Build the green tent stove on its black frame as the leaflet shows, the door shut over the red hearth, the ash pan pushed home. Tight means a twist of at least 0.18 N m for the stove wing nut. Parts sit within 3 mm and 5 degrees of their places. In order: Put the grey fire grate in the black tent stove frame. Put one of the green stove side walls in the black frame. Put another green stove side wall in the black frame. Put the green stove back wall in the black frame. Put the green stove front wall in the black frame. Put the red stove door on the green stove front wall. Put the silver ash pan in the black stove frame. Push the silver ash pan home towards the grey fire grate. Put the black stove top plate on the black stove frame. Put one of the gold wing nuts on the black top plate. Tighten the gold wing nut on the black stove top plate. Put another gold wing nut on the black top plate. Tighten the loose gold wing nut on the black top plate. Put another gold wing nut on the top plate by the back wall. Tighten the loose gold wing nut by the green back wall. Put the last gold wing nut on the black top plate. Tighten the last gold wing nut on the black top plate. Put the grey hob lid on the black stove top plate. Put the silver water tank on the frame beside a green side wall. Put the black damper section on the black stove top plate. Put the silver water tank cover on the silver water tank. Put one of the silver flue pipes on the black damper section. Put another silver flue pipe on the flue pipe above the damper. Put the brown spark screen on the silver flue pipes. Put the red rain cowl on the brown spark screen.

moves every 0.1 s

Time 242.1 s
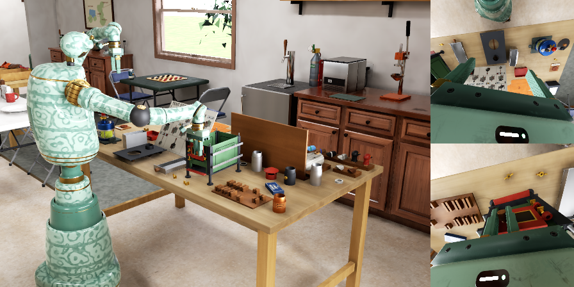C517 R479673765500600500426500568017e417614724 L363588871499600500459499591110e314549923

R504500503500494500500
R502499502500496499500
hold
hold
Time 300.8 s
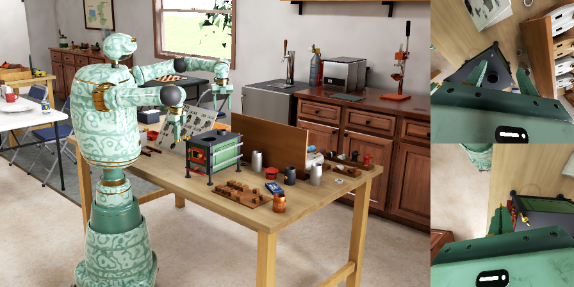C517 R454656778500600500536500593003e452587707 L508632833500600500599500511065e452580879

R551479480500491500500
R553486478500492499500
R554491477499492499500
R552494479499493499500
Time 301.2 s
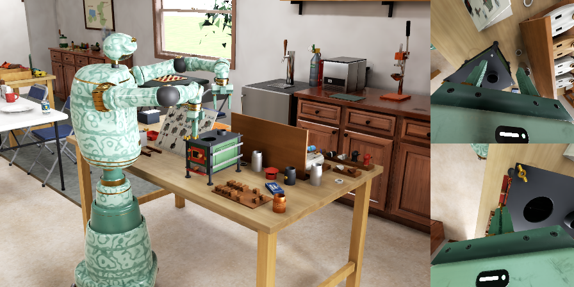C517 R477650769499600500525500597003e450587701 L508632833500600500599500511065e452580879

R547495481500493499500
R537496484500495499500
R525498489500496499500
R515499494
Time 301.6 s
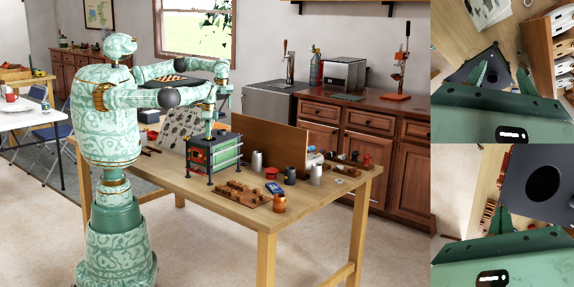C517 R491649763500600500518500598003e450589702 L508632833500600500599500511065e452580879

R506499498
hold
hold
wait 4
R500504500
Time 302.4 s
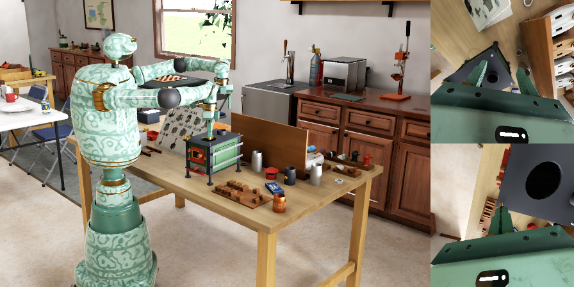C517 R492649763500600500518500598003e451589702 L508632833500600500599500511065e452580879

R500508500
R500510500500500501500
R500509500
R500508500
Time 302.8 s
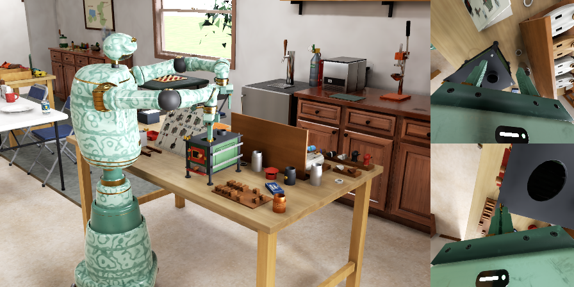C517 R492653763499600500518500598003e451592703 L508632833500600500599500511065e452580879

R499507500
R499506500
R499505499
R500503500
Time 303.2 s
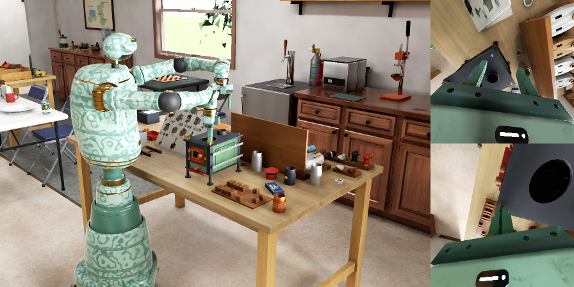C517 R492656762499600500518500598003e451593702 L508632833500600500599500511065e452580879

hold
hold
R500500500500500500529
hold
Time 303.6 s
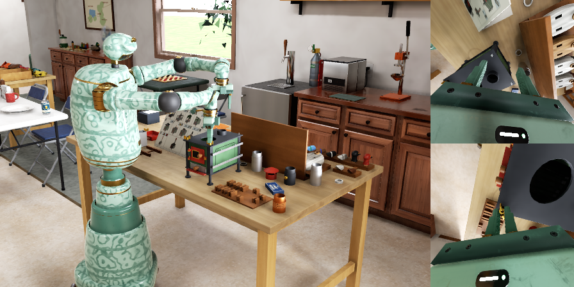C517 R492656762499600500518500598027e451593703 L508632833500600500599500511065e452580879

hold
R499500500
R498499499
R498499496500500499500
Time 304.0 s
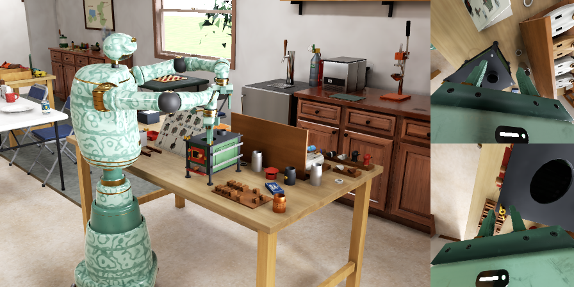C517 R492656762499600500518500598032e451593702 L508632833500600500599500511065e452580879

R504499493
R512499491500498499500
R513499488500496500500
R506500482500496500500
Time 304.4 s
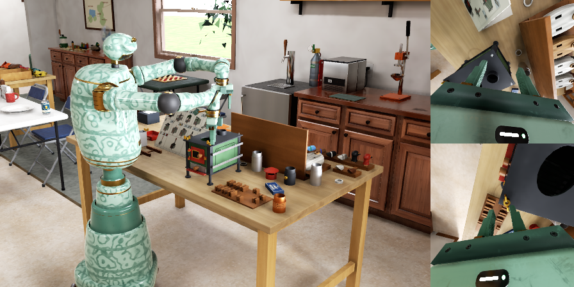C517 R496656758500600500514500599033e451594701 L508632833500600500599500511065e452580879

R495500482500496500500
R485500486499496500500
R479500495500496500500
R477500503500496500500
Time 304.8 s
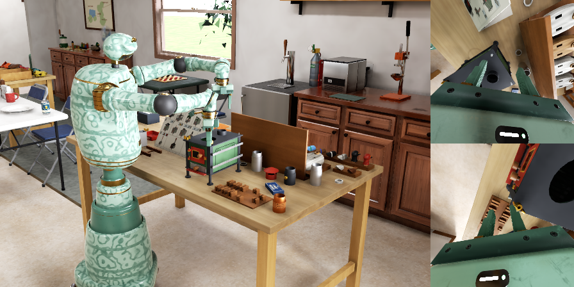C517 R490656754501600500509499600032e447594695 L509632833500600500599500511065e452580879

R482499511500496500500
R492499518500496501500
R504500519500496501500
R514500515500496500500
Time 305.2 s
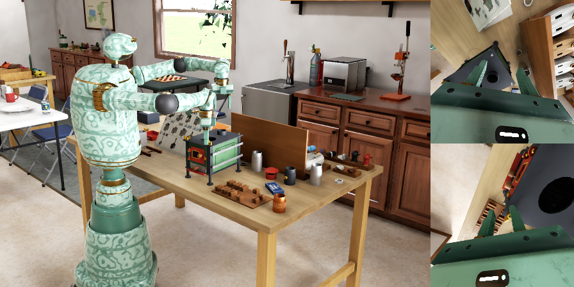C517 R489656760500600500503500600032e449594698 L508632833500600500599500511065e452580879

R520499507500496500500
R523499499500496500500
R520500491500496500500
R511500483500496499500
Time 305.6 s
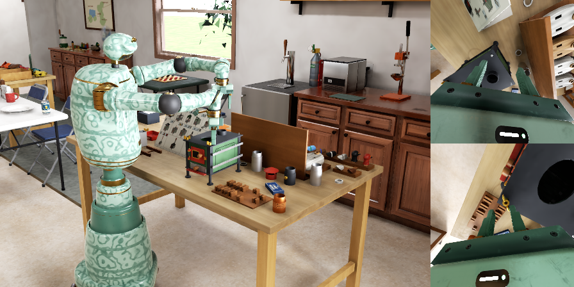C517 R497656759499600500497500600032e451595703 L509632833500600500599500511065e452580879

R498499480500496499500
R487499483500496499500e491504481
R480500491500496500500
R477500499500496500500
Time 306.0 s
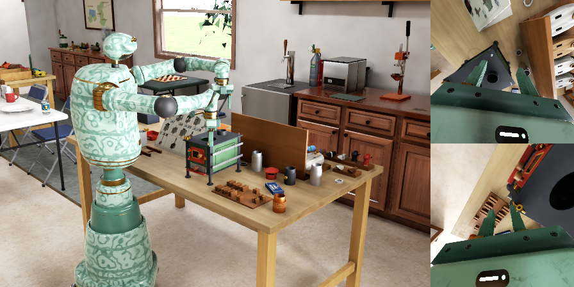C517 R492656753501600500491500600032e448597696 L509632833500600500599500511065e452579879

R480500508500496500500
R489499517500496500500
R500500520500496501500
R511500517500496501500
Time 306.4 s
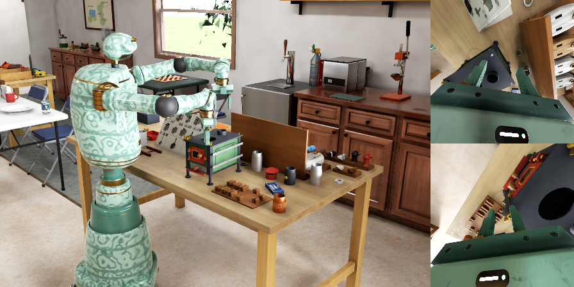C517 R489656759500600500485500599032e449596697 L508632833500600500599500511065e452579879

R519499510500496500500
R523499504500496500500
R521500495500496500500
R513500485500496500500
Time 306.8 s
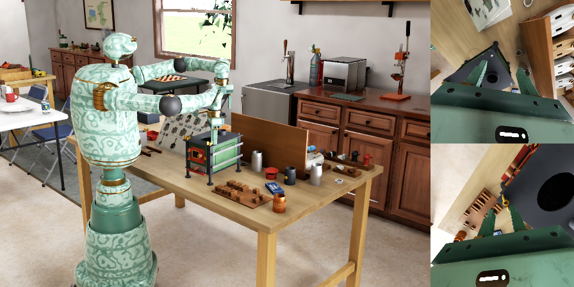C517 R498656760499600500479500598032e451597703 L509632833500600500599500511065e452579879

R502500480500496499500
R490500481500497499500
R481500488500496499500
R478500495500496500500
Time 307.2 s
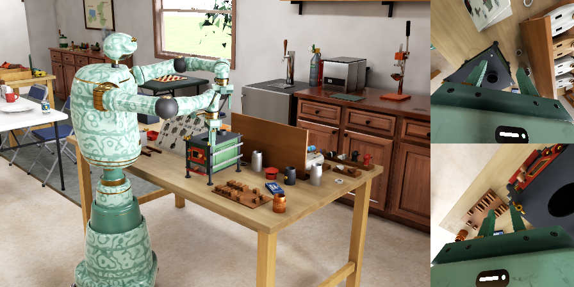C517 R493656754501600500474500597032e448598697 L509632833500600500599500511065e452579879

R480499504500496500500
R486499514499496500500
R497500520499496501500
R508500519500496501500
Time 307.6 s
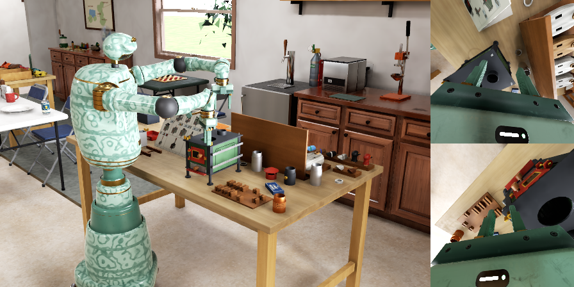C517 R490656759500600499468501595032e449597697 L508632833500600500599500511065e452579879

R517500514501496500500
R522499508501496500500
R521500499500496500500
R515500487500496500500
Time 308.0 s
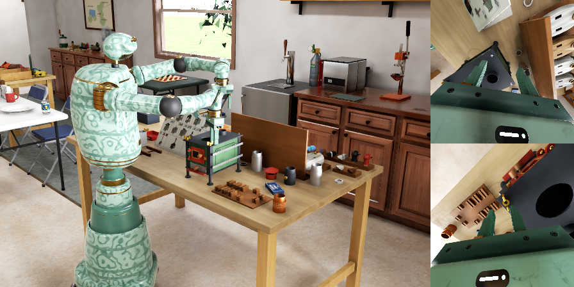C517 R498657761500600500463500593032e452599704 L508632833500600500599500511065e452579879

R505499481500496499500
R493499480500496499500
R484500485500496500500
R479500491500496500500
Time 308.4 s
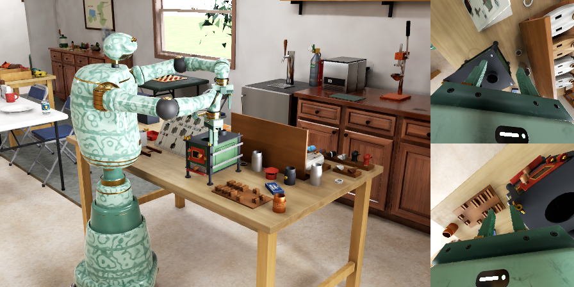C517 R495657754500600501457500591032e449599698 L509632833500600500599500511065e452579879

R479500500499496500500
R483500512499496500500
R493500519500496500500
R505500520500496501500
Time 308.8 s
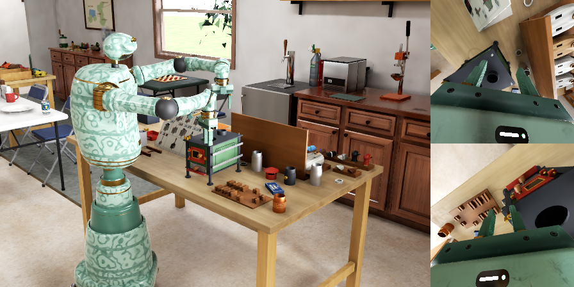C517 R490657758501600500452500588032e448599697 L508632833500600500599500511065e452579879

R510499515500497501500
R507499508
hold
hold
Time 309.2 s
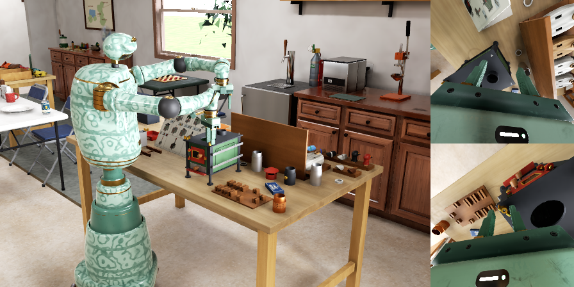C517 R493657762500600500451500587032e451599702 L508632833500600500599500511065e452579879

hold
hold
R498499502500500500468
R497499504
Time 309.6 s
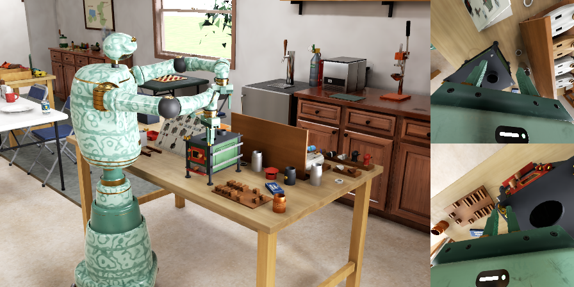C517 R492657762500600500451500587004e451599702 L508632833500600500599500511065e452579879

R498499502
R499499501500503499500
R499499501500518499500
R499499500500534500500
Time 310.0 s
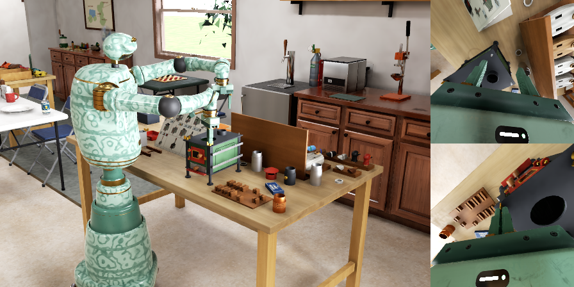C517 R492657762500600500466501594003e451598702 L508632833500600500599500511065e452579879

R499499500501542500500
R499499500500543500500
R499499500500539500500
R499499501500534500500
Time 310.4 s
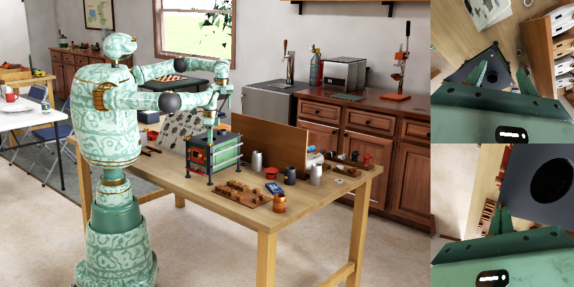C517 R492657762500600500524500597003e451594703 L508632833500600500599500511065e452579879

R499499501500525500500
R499499501500517500500e499499499
R499499501500510500500
hold
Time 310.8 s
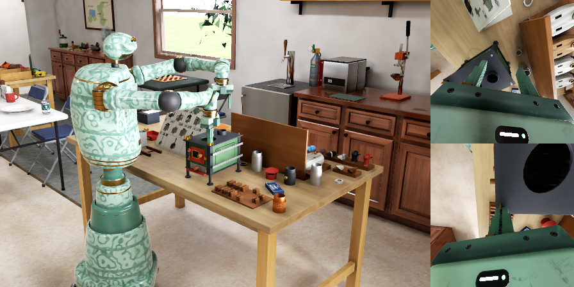C517 R492657762500600500544500590003e451593703 L508632833500600500599500511065e452579879

hold
R499499501500501500511 L499500500500500500460
L499499500500500500460
L499499500500500500469
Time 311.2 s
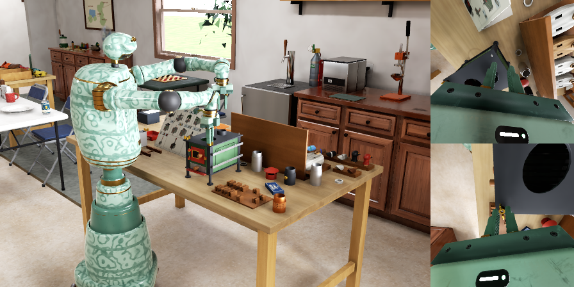C517 R492657763500600500545500590014e451592703 L508632833500600500599500511021e452579879

hold
R500498499
R499491500
R499483499
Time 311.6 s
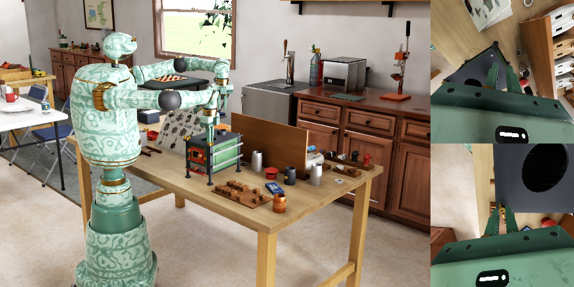C517 R492654763500600500545500589014e451592703 L508632833500600500599500511019e452579879

R499476493
R499473484
R499471469
R499470457
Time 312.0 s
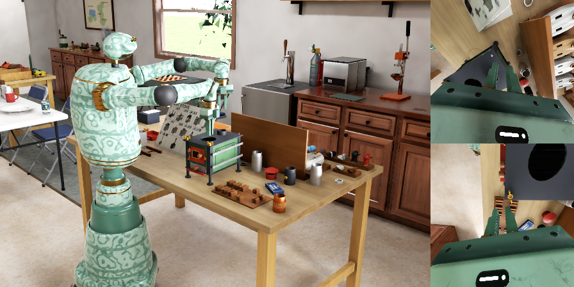C517 R492643753500600500545500589014e448585697 L508632833500600500599500511019e452579879

R499469449
R499468447500499500500
R499467446
R499467446500500500500
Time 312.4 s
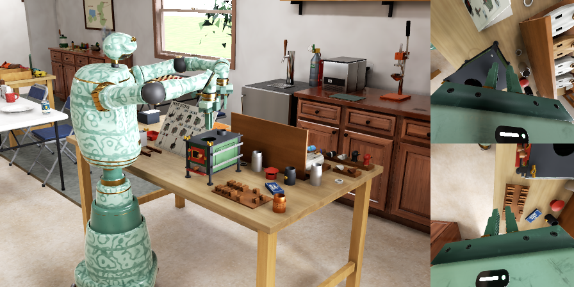C517 R492629731501600500544500590014e438580684 L508632833500600500599500511019e452579879

R499470450
R499474455
R499480466
R500487478
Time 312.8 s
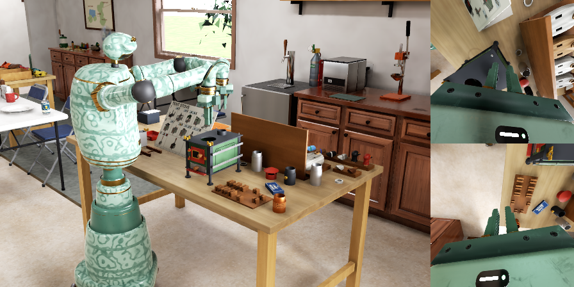C517 R492619714501600500544499590014e430577677 L508632833500600500599500511019e452579879

R500493490
hold
R499500500
R499500500
B500500501
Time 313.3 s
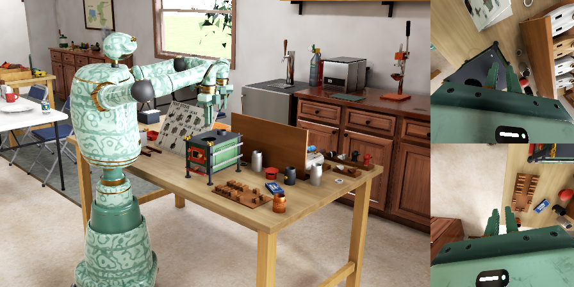C517 R492618713500600500544500590014e429576676 L508632833500600500599500511019e452579879

B501501508
B503502522
B505504539
B506506553
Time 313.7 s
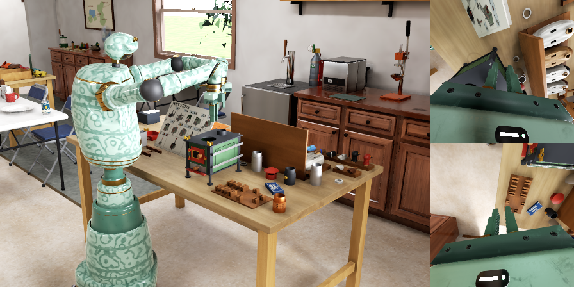C517 R499619724500600500537500593014e437576681 L506632845500600501598500519019e447579884

B507507563
B508507570
B508508573
B507508570
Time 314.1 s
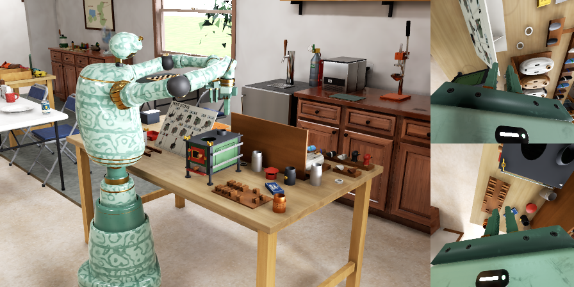C517 R514619756500600500517500598014e461576701 L496632876500600500592500539019e431579902

B507507564
B506505556
B505504543
B503503528
